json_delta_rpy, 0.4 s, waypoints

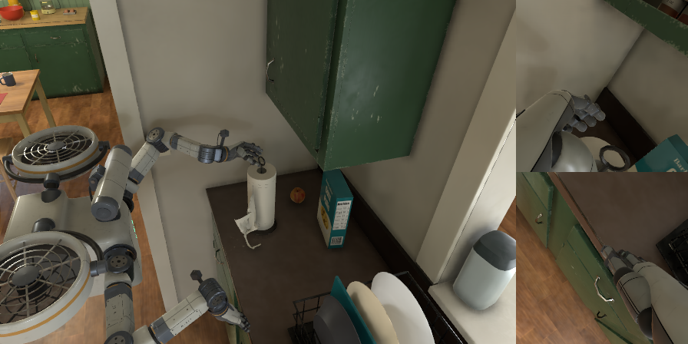R 315 -375 1014, -41 -16 -90, 84 32 -44, 29, tips 56 104 74, 27 144 97, 4 153 102, -18 145 98, -39 120 89. L 608 151 1263, 83 -34 -44, -37 -93 2, 76, tips 15 -1 124, 21 -92 125, 4 -92 125, -12 -92 122, -28 -93 108. Camera 249 -1013 2107, 23 76 -60, 96 -29 1

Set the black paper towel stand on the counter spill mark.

{"right": {"position": {"x": 0.1, "y": -0.1, "z": -0.1}, "rotation": {"roll": 0.0, "pitch": 0.3, "yaw": -0.2}, "grip": 0.29, "thumb": {"thumb_x": 0.4, "thumb_y": -0.4, "thumb_z": 0.3}, "index": {"index_x": 0.0, "index_y": -0.7, "index_z": 0.4}, "middle": {"middle_x": 0.0, "middle_y": -0.6, "middle_z": 0.3}, "ring": {"ring_x": 0.1, "ring_y": 0.1, "ring_z": -0.2}, "little": {"little_x": -0.3, "little_y": 2.3, "little_z": -3.2}}, "left": {"position": {"x": -8.2, "y": 3.4, "z": 3.6}, "rotation": {"roll": -0.1, "pitch": 0.2, "yaw": -0.8}, "thumb": {"thumb_x": 0.0, "thumb_y": 0.1, "thumb_z": 0.0}, "index": {"index_x": 0.3, "index_y": -0.7, "index_z": 0.3}, "middle": {"middle_x": -0.1, "middle_y": -0.4, "middle_z": -0.2}, "ring": {"ring_x": 0.1, "ring_y": -0.3, "ring_z": 0.1}, "little": {"little_x": -0.2, "little_y": -1.0, "little_z": -0.2}}}
